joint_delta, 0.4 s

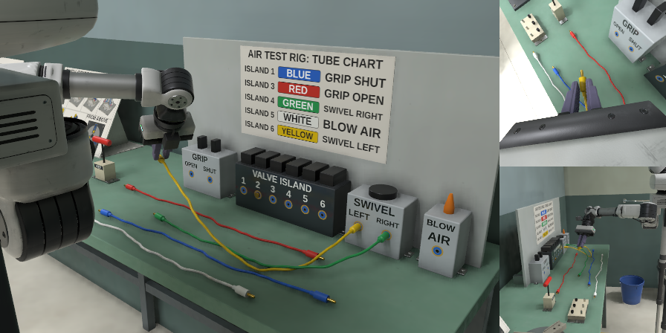R joints -89 107 86 121 112 94 -102, 651 319 182, 21 60 -77, 94 -34 -1, 14. Torso joints 610. Base. Camera 16 -583 521, 68 66 -33, 69 -72 -1

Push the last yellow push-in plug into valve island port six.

R543521439531460481568487 B500500500
